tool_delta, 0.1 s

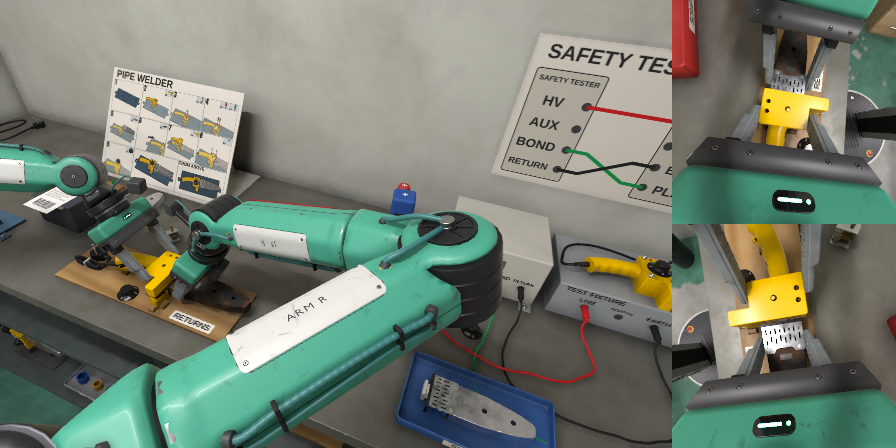R -256 560 512, -44 88 18, 36 -1 93, 56. L -322 537 539, 55 81 -21, -37 0 -93, 67. Camera 599, 3 62 79, 100 -6 0

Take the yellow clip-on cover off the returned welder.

R495499509500499500490 L510500485500500500490
